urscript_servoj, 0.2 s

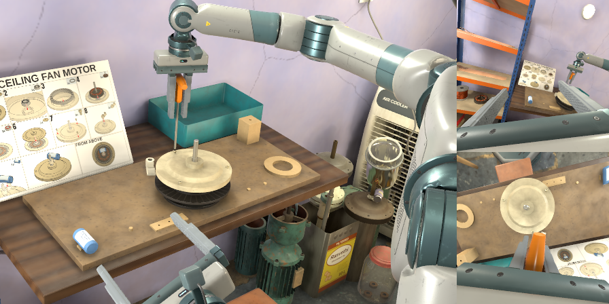R joints 82 48 -78 70 -97 94 -106, 705 -449 217, 0 0 -100, 80 60 0, 23. L joints -6 20 16 144 -114 58 4, 502 202 307, 77 -63 -8, -55 -72 43, 128. Torso joints 760. Base. Camera 190 914 920, 23 -85 -48, -95 -31 10
servoj([1.4311, 0.8465, -1.3575, 1.2263, -1.6924, 1.6389, -1.8463]) # right
rq_move(209) # right
servoj([-0.1112, 0.3516, 0.2760, 2.5153, -1.9842, 1.0151, 0.0664]) # left
rq_move(0) # left
set_torso([0.760])
set_base([0.000, 0.000, 0.0000])

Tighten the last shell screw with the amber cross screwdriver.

servoj([1.4155, 0.8437, -1.3440, 1.2216, -1.7024, 1.6360, -1.4488]) # right
rq_move(235) # right
servoj([-0.1103, 0.3513, 0.2751, 2.5144, -1.9850, 1.0153, 0.0665]) # left
